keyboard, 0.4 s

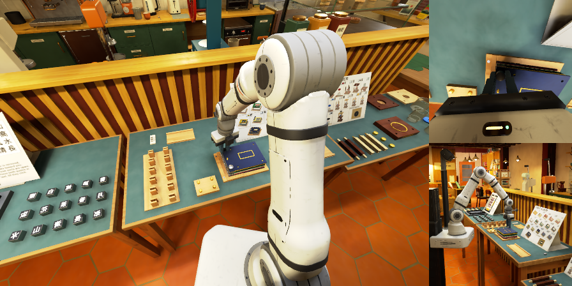R 45 603 486, 0 100 0, 88 0 48, 20. Base. Head 9 49. Camera 667, 0 75 66, 100 0 0

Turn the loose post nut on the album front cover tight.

> q7 z15
